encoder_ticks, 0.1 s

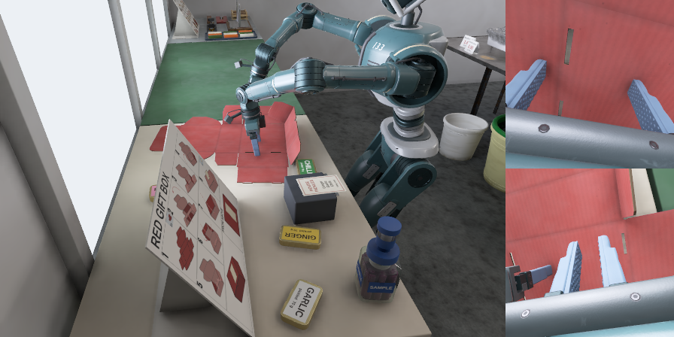R joints 105 24 -115 90 -92 58 -114, 559 -72 113, 34 11 -93, 6 -99 -10, 21. L joints 97 14 -123 69 -64 70 -132, 510 92 17, -16 0 -99, 3 -100 0, 95. Torso joints 408. Base. Camera 437 1251 678, 7 -83 -55, -100 -7 -2
3246,2318,745,3070,1004,2703,747,21,3146,2205,653,2835,1324,2846,541,95,408,0,0,2048

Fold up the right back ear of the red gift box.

3303,2371,727,3183,1029,2743,785,61,3126,2198,648,2820,1323,2840,529,95,408,0,0,2048
